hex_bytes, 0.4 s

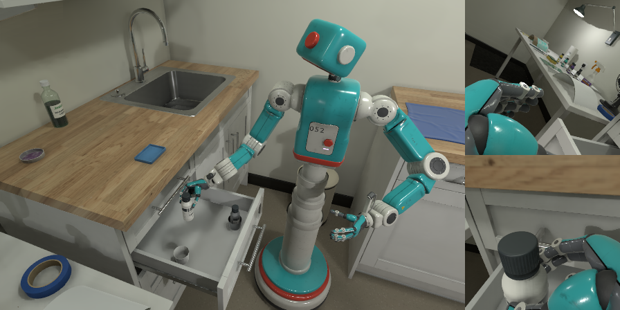R -142 628 629, -34 56 -75, -91 0 41, 29, tips 10 7 82, 16 47 83, 4 46 83, -7 28 38, -14 27 35. L 280 590 519, -97 0 25, 25 -1 97, 63, tips 10 8 81, 14 -69 82, 3 -70 83, -8 -70 80, -19 -69 68. Camera 1451, 0 58 82, 100 0 0

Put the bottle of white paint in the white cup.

6788029097FB7E57F7C598008008008008008008008008008008008008008008006287FF7FD800800800000800800800800800800800800800800800800800800800
